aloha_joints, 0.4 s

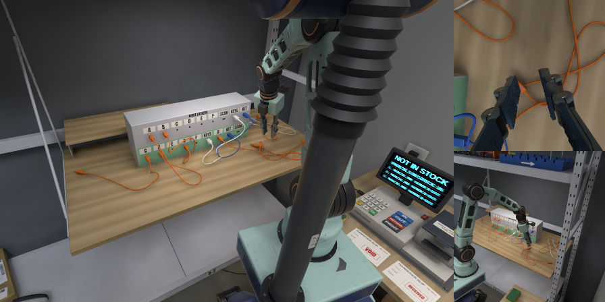R joints 1 12 -8 114 -17 41 61, 491 -123 96, 19 -25 -95, -84 -54 -3, 30. Torso joints 324. Camera -280 349 583, 78 -29 -56, -33 -94 4
[0.012, 0.215, -0.136, 1.997, -0.289, 0.722, 1.064, 0.22, 0.324]

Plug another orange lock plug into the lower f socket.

[0.018, 0.130, -0.104, 2.174, -0.412, 0.456, 0.813, 0.22, 0.324]
